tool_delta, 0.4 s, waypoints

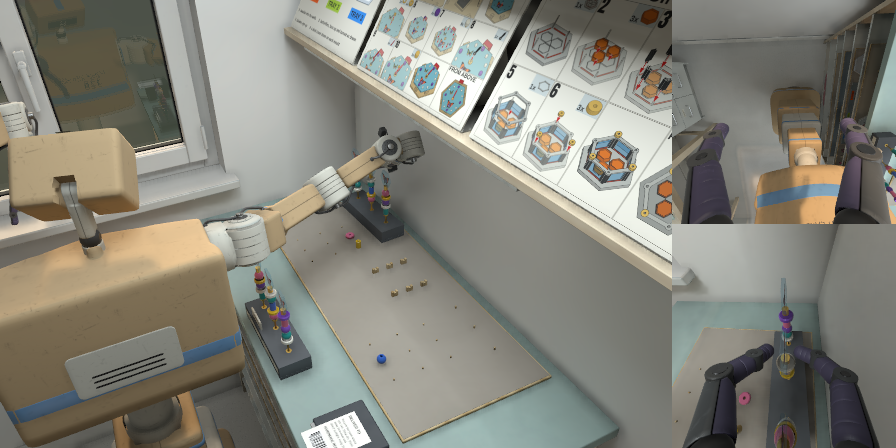R 66 799 1491, -41 62 67, 88 9 46, 22, tips 0 -20 146, 0 19 146. L -725 681 1123, 0 100 0, 91 0 42, 126, tips 0 75 146, 0 -74 147. Base. Camera 1001, -3 56 83, 100 5 0

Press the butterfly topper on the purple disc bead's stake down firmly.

R502500498500500500514t500493500i500508500 L500500500 B500500500
